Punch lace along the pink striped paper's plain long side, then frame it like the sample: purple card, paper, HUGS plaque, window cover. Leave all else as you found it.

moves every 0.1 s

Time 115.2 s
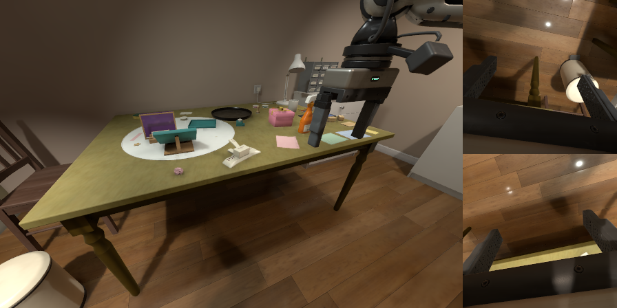C530 R559533319500600500405500467110e611493272 L411547259500600500405500468110e386501192 E481530

hold
R500498500 L500498500
R500492500e500492500 L500492500e500492500
R500484500e500483500 L500484500e500483500
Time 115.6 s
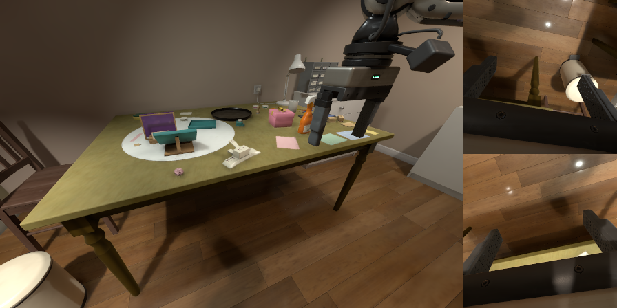C530 R559533319500600500405500467110e611494272 L411546259500600500405500468110e386502192 E481530

R500478500e500478500 L500478500e500478500
R500474500e499477500 L500474500e501477500
R500475500e499477500 L500474500e501477500
R500478500e499478500 L500477500e500478500
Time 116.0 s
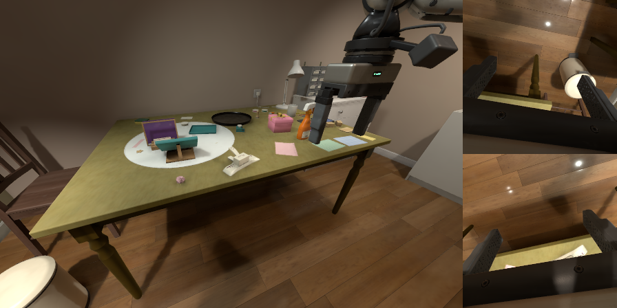C530 R559531320500600500405500467110e611494272 L411545259500600500405500468110e386502192 E481530

R500479500e500479500 L500479500e500479500
R500480500e500480500 L500481500e500480500
R500481500e500480500 L500481500e500480500
R500482500e501480500 L500482500e500481500
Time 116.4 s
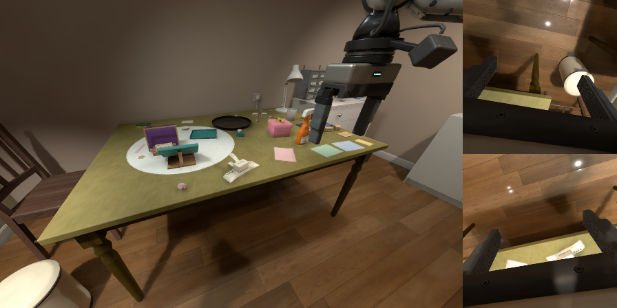C530 R559532320500600500405500467110e611494272 L411545259500600500405500468110e387502192 E481530

R500485500e502482501 L500485500e498482500
R500492500e502489501 L500493500e498489500
Le499497500
L500500500
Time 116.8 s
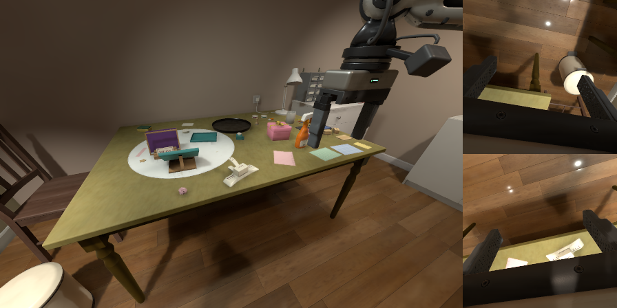C530 R559534319500600500405500467110e611493272 L411547259501600500405500468110e386502192 E481530

hold
hold
hold
B503500498
B511500493
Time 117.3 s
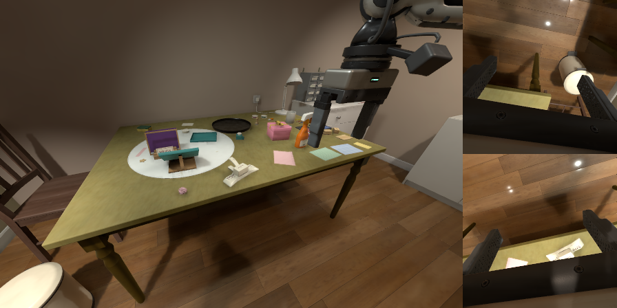C530 R559533320500600500405500467110e611493272 L411547259500600500405500468110e386502192 E481530

B522500487
B532499481
B541499476
B549499472
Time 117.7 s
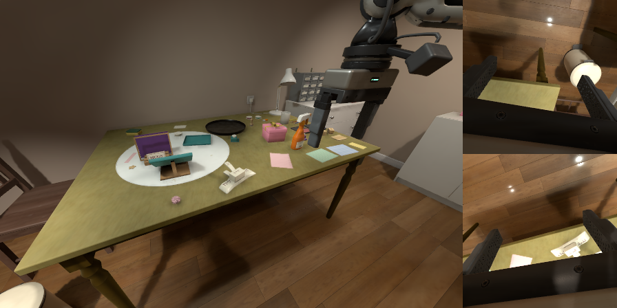C530 R559533320500600500405500467110e611493272 L411547259500600500405500468110e386502192 E481530

B555499468
B560498464
R501500500 L500500501 B564497462
B566497461
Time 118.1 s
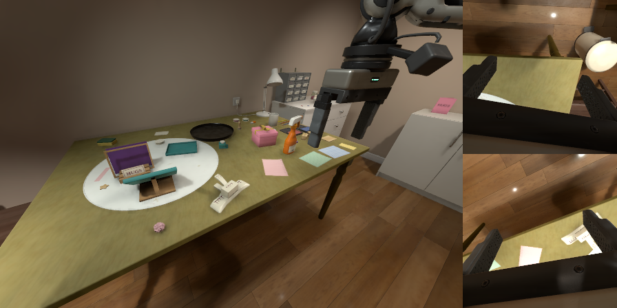C530 R559533319500600500405500467110e611493272 L411547259500600500405500468110e386502192 E481530

B567498460
B565498461
B563498462
B559498465
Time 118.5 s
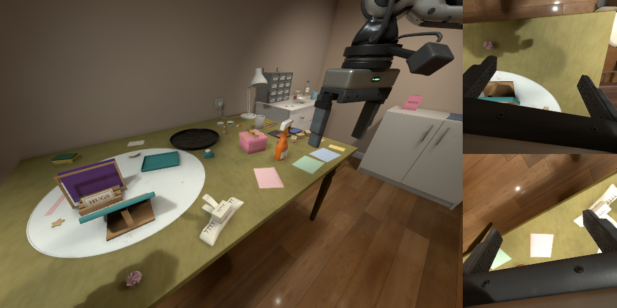C530 R559533319500600500405500467110e612494272 L411547259500600500405500468110e386501192 E481530

B553498468
B546498473
B538499478
B529500483
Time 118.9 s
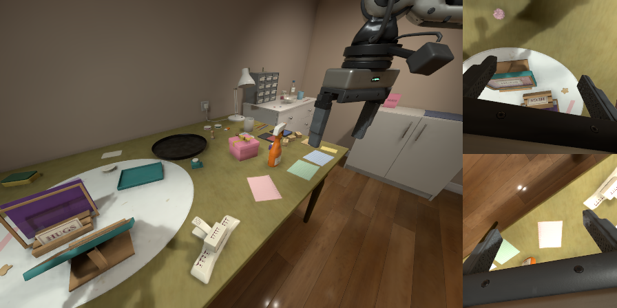C530 R559533319500600500405500467110e611493272 L411547259500600500405500468110e386501192 E481530

R499500499 B519500488
B509500494
hold
hold
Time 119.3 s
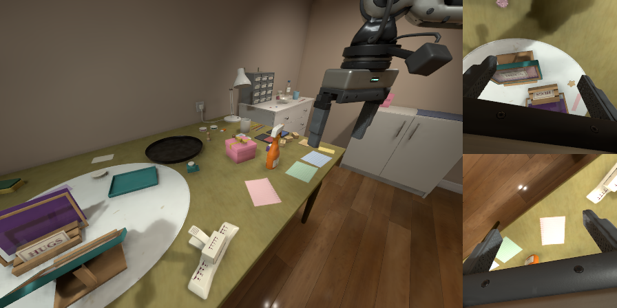C530 R559533319500600500405500467110e611493272 L411547259500600500405500468110e386501192 E481530

L500500499
hold
hold
hold
B500500496
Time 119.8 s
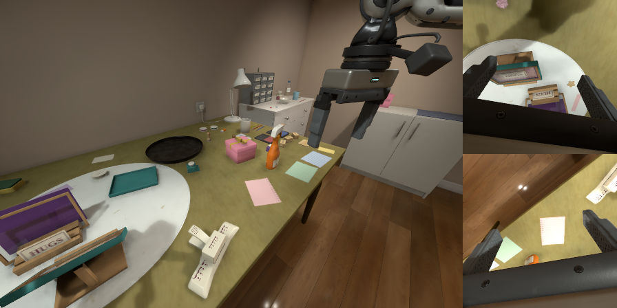C530 R559533319500600500405500467110e611493272 L411547259500600500405500468110e386502192 E481530

B500500487
B501500476
R501500500 B502500465
L500500501 B502500454
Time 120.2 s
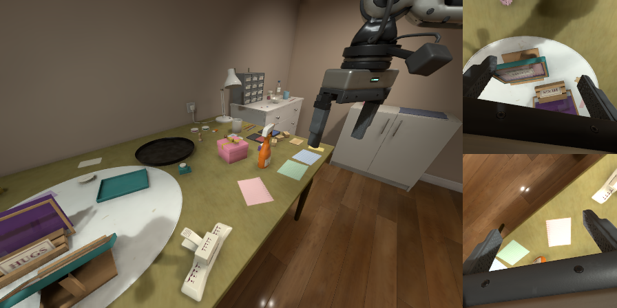C530 R559533319500600500405500467110e611493272 L411547259500600500405500468110e386502192 E481530

B502500445
L501500501 B502500437
B503500431
R501500500 B503500427
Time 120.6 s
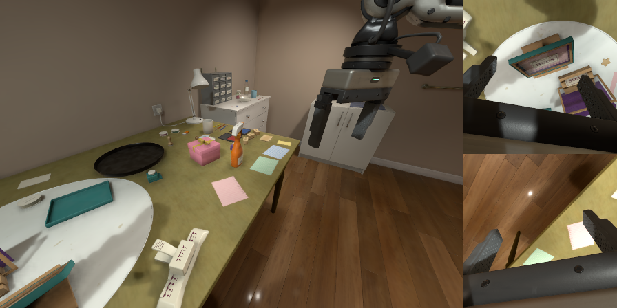C530 R559533319500600500405500467110e612494272 L411547260500600500405500468110e386501193 E481530

B503500425
B503499423
R500500499 B503499424
B503500426
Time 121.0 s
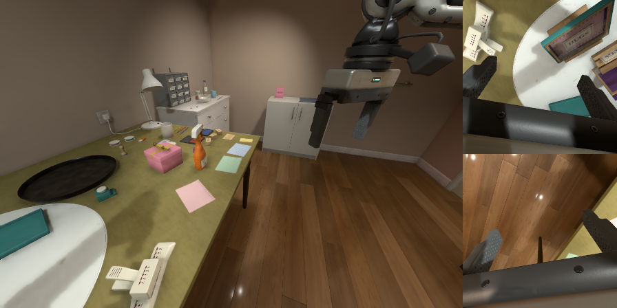C530 R559533319500600500405500467110e613494269 L411547260500600500405500468110e386501196 E481530

B503500431
B502500437
B502500444
R500500500 B502500452
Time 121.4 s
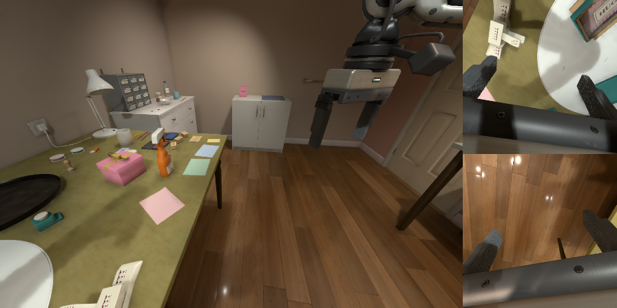C530 R559533319500600500405500467110e612494272 L411547260500600500405500468110e386501193 E481530

R499500501 B502500463
R499500501 L500500499 B501500474
B500500485
R499500500 L499500499
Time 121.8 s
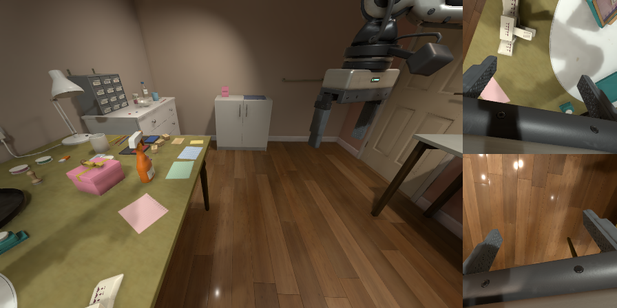C530 R559533319500600500405500467110e612494272 L411547259500600500405500468110e386501192 E481530

R499500500
hold
hold
hold
E505503
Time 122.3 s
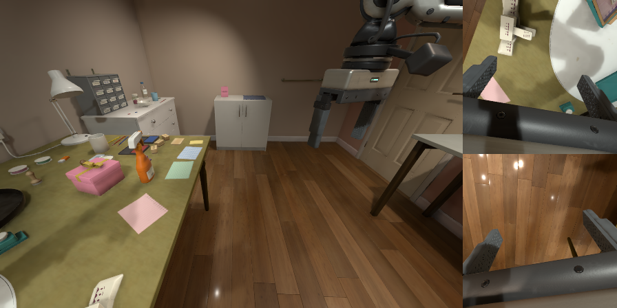C530 R559533319500600500405500467110e611493272 L411547259500600500405500468110e386502192 E481530

E526512
E558527
E590543
E612554
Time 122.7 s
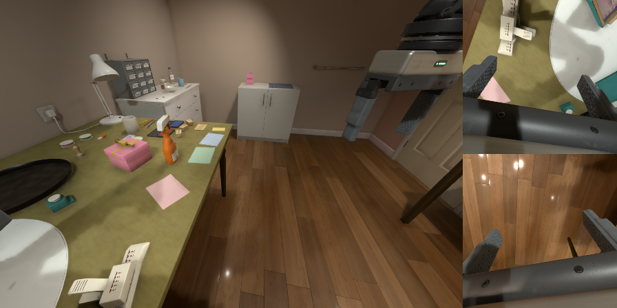C534 R572532311500600500402500481110e617492257 L417545273500600500402500482110e383500210 E489534

E618556
E607550
E578537
hold
